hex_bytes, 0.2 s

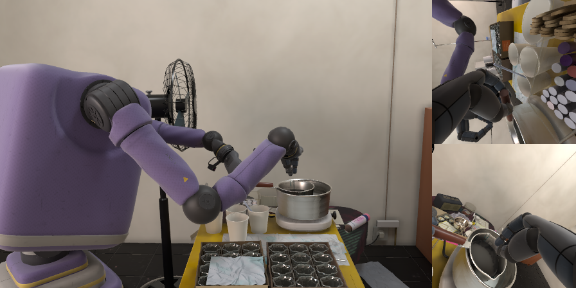R 220 340 1193, 16 93 33, 41 -37 84, 0, tips 17 33 105, 26 44 107, 7 44 107. L 99 388 1230, 80 60 -6, 9 -3 100, 9, tips 17 -29 105, 26 -53 106, 7 -53 106. Camera 535, -1 20 98, 100 4 0

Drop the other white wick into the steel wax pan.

7B0836922800800800FFF800800800800800800800800800800800800800800800FFF800800800800800800800800800
